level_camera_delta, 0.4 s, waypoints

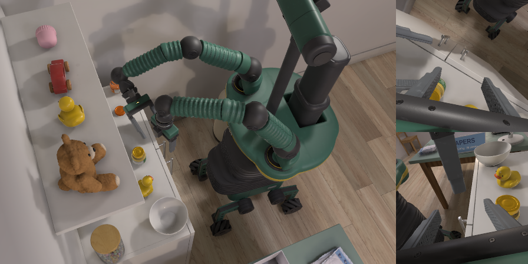R -95 1454 846, 54 50 -67, -78 0 -63, 83. L -43 1428 780, 0 100 0, 67 0 -74, 78. Base. Camera 2361, 6 86 50, 100 -6 0

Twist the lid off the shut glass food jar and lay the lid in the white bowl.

R500500498500500500500 L499501500 B591527459
